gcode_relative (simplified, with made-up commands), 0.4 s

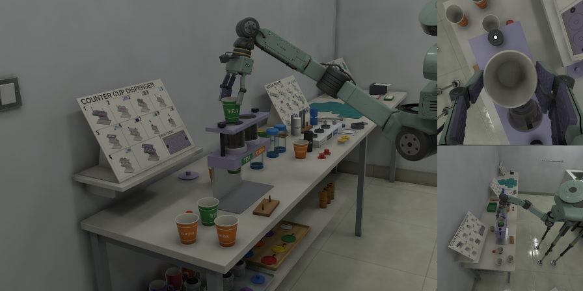R 816 145 387, 12 29 -95, 94 -35 1, 68. Base. Camera 47 1440 682, 52 -80 -29, -85 -53 -4

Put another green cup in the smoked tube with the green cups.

G91 G1 X-0.9 Y1.7 Z-20.0 A0.0 B0.0 C0.0 S67.3
